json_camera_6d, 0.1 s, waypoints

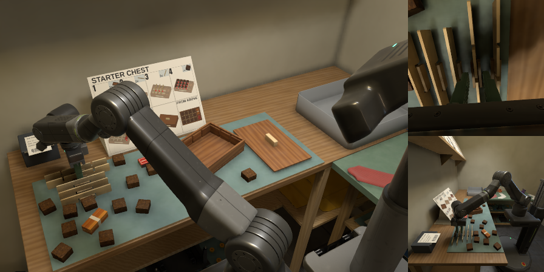R -428 125 1246, -2 80 60, -48 -54 70, 22. Base. Camera 1741, 2 -80 -60
{"arm": {"position": [-0.428, 0.125, 1.246], "rotation": [-0.879, 0.272, -0.391, -0.476, -0.536, 0.697], "gripper": 0.022}, "base": [0.000, 0.000, 0.000]}

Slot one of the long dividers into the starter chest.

{"arm": {"position": [-0.428, 0.126, 1.246], "rotation": [-0.875, 0.274, -0.399, -0.483, -0.536, 0.693], "gripper": 0.000}, "base": [0.000, 0.001, 0.000]}
